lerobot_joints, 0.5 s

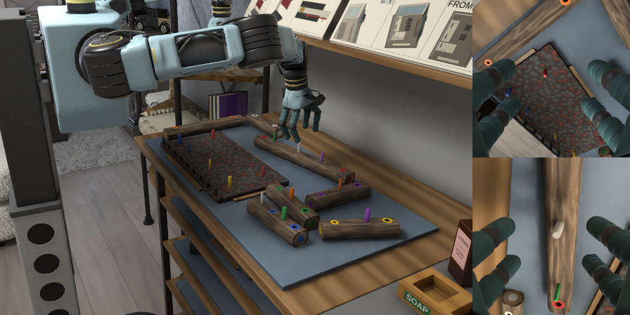R joints 100 15 -115 70 -81 66 37, 592 -70 113, 19 2 -98, -94 -28 -19, 56, tips 19 -36 131, 19 36 131, -19 36 131, -19 -36 131. L joints 115 53 -103 99 -74 94 15, 479 240 257, 0 0 -100, 86 -52 0, 56, tips 19 36 131, 19 -36 131, -19 -36 131, -19 36 131. Torso joints 746. Base. Camera -53 -1084 572, 37 83 -41, 92 -40 1
{"right_j1.pos": 100.3, "right_j2.pos": 15.2, "right_j3.pos": -114.7, "right_j4.pos": 70.4, "right_j5.pos": -81.2, "right_j6.pos": 65.6, "right_j7.pos": 37.0, "right_grip.pos": 50, "right_thumb_x.pos": 18.6, "right_thumb_y.pos": -36.3, "right_thumb_z.pos": 131.0, "right_index_x.pos": 18.6, "right_index_y.pos": 36.0, "right_index_z.pos": 131.0, "right_middle_x.pos": -18.6, "right_middle_y.pos": 36.0, "right_middle_z.pos": 131.0, "right_ring_x.pos": -18.6, "right_ring_y.pos": -36.1, "right_ring_z.pos": 131.0, "left_j1.pos": 114.5, "left_j2.pos": 52.6, "left_j3.pos": -102.6, "left_j4.pos": 99.2, "left_j5.pos": -74.4, "left_j6.pos": 94.5, "left_j7.pos": 14.6, "left_grip.pos": 50, "left_thumb_x.pos": 18.6, "left_thumb_y.pos": 36.5, "left_thumb_z.pos": 131.0, "left_index_x.pos": 18.6, "left_index_y.pos": -35.8, "left_index_z.pos": 131.2, "left_middle_x.pos": -18.6, "left_middle_y.pos": -35.8, "left_middle_z.pos": 131.2, "left_ring_x.pos": -18.6, "left_ring_y.pos": 35.6, "left_ring_z.pos": 131.1, "t1.pos": 745.9, "forward.pos": 0.0, "left.pos": 0.0, "turn_left.pos": 0.0}

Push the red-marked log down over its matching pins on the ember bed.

{"right_j1.pos": 90.5, "right_j2.pos": 7.7, "right_j3.pos": -113.6, "right_j4.pos": 52.2, "right_j5.pos": -76.4, "right_j6.pos": 69.8, "right_j7.pos": 25.8, "right_grip.pos": 52, "right_thumb_x.pos": 18.6, "right_thumb_y.pos": -36.5, "right_thumb_z.pos": 131.1, "right_index_x.pos": 18.6, "right_index_y.pos": 36.7, "right_index_z.pos": 131.2, "right_middle_x.pos": -18.6, "right_middle_y.pos": 36.7, "right_middle_z.pos": 131.2, "right_ring_x.pos": -18.6, "right_ring_y.pos": -36.7, "right_ring_z.pos": 131.2, "left_j1.pos": 114.5, "left_j2.pos": 52.6, "left_j3.pos": -102.6, "left_j4.pos": 99.2, "left_j5.pos": -74.4, "left_j6.pos": 94.5, "left_j7.pos": 14.5, "left_grip.pos": 50, "left_thumb_x.pos": 18.6, "left_thumb_y.pos": 36.7, "left_thumb_z.pos": 131.0, "left_index_x.pos": 18.6, "left_index_y.pos": -36.2, "left_index_z.pos": 131.2, "left_middle_x.pos": -18.6, "left_middle_y.pos": -36.2, "left_middle_z.pos": 131.2, "left_ring_x.pos": -18.6, "left_ring_y.pos": 36.0, "left_ring_z.pos": 131.1, "t1.pos": 745.9, "forward.pos": 0.0, "left.pos": -0.1, "turn_left.pos": 0.0}
